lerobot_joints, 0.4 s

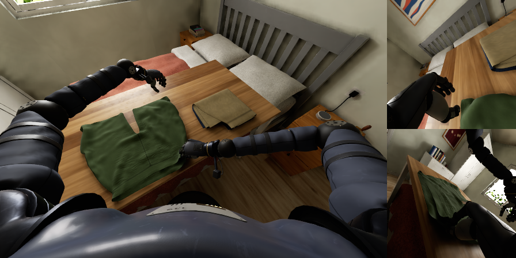R joints 65 34 -113 113 3 -11 54, 343 56 26, 6 38 -92, 13 91 39, 0, tips 16 41 126, 22 52 126, 8 52 126, -12 47 121, -28 49 109. L joints 70 41 -76 68 83 -40 -11, 705 222 132, 12 -8 -99, -83 54 -15, 33, tips 15 -23 124, 21 -71 125, 4 -71 125, -13 -72 122, -28 -74 109. Torso joints 728. Base. Head 3 57. Camera 120 4 626, 54 3 -84, 5 -100 0
{"right_j1.pos": 64.5, "right_j2.pos": 34.4, "right_j3.pos": -113.5, "right_j4.pos": 113.0, "right_j5.pos": 2.8, "right_j6.pos": -10.8, "right_j7.pos": 54.2, "right_grip.pos": 0, "right_thumb_x.pos": 16.2, "right_thumb_y.pos": 40.7, "right_thumb_z.pos": 125.6, "right_index_x.pos": 21.6, "right_index_y.pos": 52.5, "right_index_z.pos": 126.3, "right_middle_x.pos": 8.4, "right_middle_y.pos": 51.8, "right_middle_z.pos": 125.9, "right_ring_x.pos": -12.4, "right_ring_y.pos": 46.9, "right_ring_z.pos": 121.1, "right_little_x.pos": -27.6, "right_little_y.pos": 48.9, "right_little_z.pos": 109.3, "left_j1.pos": 69.6, "left_j2.pos": 40.8, "left_j3.pos": -75.6, "left_j4.pos": 68.5, "left_j5.pos": 82.9, "left_j6.pos": -40.1, "left_j7.pos": -10.6, "left_grip.pos": 35, "left_thumb_x.pos": 15.1, "left_thumb_y.pos": -22.5, "left_thumb_z.pos": 124.0, "left_index_x.pos": 20.9, "left_index_y.pos": -70.6, "left_index_z.pos": 125.3, "left_middle_x.pos": 4.2, "left_middle_y.pos": -71.3, "left_middle_z.pos": 125.3, "left_ring_x.pos": -12.6, "left_ring_y.pos": -71.5, "left_ring_z.pos": 121.6, "left_little_x.pos": -27.9, "left_little_y.pos": -73.8, "left_little_z.pos": 109.1, "t1.pos": 727.9, "forward.pos": 0.0, "left.pos": 0.0, "turn_left.pos": 0.0, "pan.pos": 2.9, "tilt.pos": 57.4}

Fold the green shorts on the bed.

{"right_j1.pos": 65.5, "right_j2.pos": 32.5, "right_j3.pos": -114.3, "right_j4.pos": 111.9, "right_j5.pos": 3.6, "right_j6.pos": -10.0, "right_j7.pos": 54.2, "right_grip.pos": 0, "right_thumb_x.pos": 21.3, "right_thumb_y.pos": 84.1, "right_thumb_z.pos": 100.4, "right_index_x.pos": 18.6, "right_index_y.pos": 26.5, "right_index_z.pos": 113.3, "right_middle_x.pos": 4.7, "right_middle_y.pos": 38.5, "right_middle_z.pos": 118.6, "right_ring_x.pos": -12.4, "right_ring_y.pos": 47.2, "right_ring_z.pos": 121.6, "right_little_x.pos": -27.3, "right_little_y.pos": 49.1, "right_little_z.pos": 109.2, "left_j1.pos": 69.3, "left_j2.pos": 42.0, "left_j3.pos": -75.5, "left_j4.pos": 69.4, "left_j5.pos": 82.5, "left_j6.pos": -39.9, "left_j7.pos": -9.9, "left_grip.pos": 35, "left_thumb_x.pos": 15.1, "left_thumb_y.pos": -22.6, "left_thumb_z.pos": 124.0, "left_index_x.pos": 21.0, "left_index_y.pos": -70.6, "left_index_z.pos": 125.3, "left_middle_x.pos": 4.1, "left_middle_y.pos": -71.9, "left_middle_z.pos": 125.3, "left_ring_x.pos": -12.7, "left_ring_y.pos": -70.9, "left_ring_z.pos": 121.5, "left_little_x.pos": -27.8, "left_little_y.pos": -73.8, "left_little_z.pos": 109.0, "t1.pos": 727.9, "forward.pos": 0.0, "left.pos": 0.0, "turn_left.pos": -0.9, "pan.pos": 2.9, "tilt.pos": 57.3}
